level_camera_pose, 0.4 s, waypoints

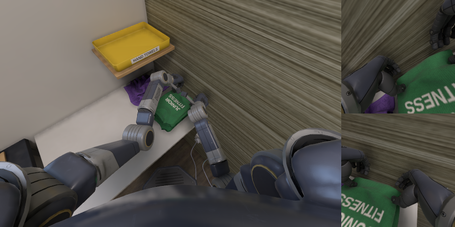R 142 615 441, -23 86 45, 72 -16 68, 32, tips 15 23 125, 21 70 125, 4 70 125, -12 70 122, -27 72 109. L 48 618 547, 7 99 16, -68 16 -71, 37, tips 15 -18 124, 21 -70 125, 4 -70 125, -12 -70 122, -27 -73 109. Base. Head -6 60. Camera 1510, 0 87 50, 100 0 0
R535654360477586545572484568032t500500500i500500500m500500500r500500500l500500500 L512654387507599516432516429037t500500500i500500500m500500500r500500500l500500500 B500500500 E500500

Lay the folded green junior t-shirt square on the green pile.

R532639354457587524572517567032t500500499l499499500 L506640383483598493431483430032t500495500
